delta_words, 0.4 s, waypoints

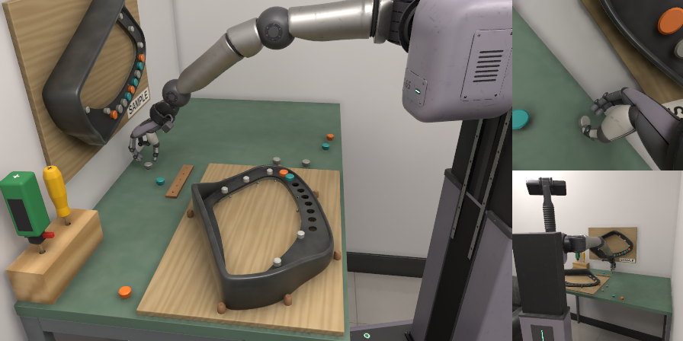R -298 547 1053, 0 100 0, -99 0 14, 26, tips 13 20 105, 20 58 105, 6 58 105, -8 34 55. Base. Camera 583, -1 49 87, 100 1 0

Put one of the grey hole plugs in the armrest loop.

R right 1 down 19 away 1 tipaway 0 close 1t500500500i500500500m500500500r500500500 B500500500
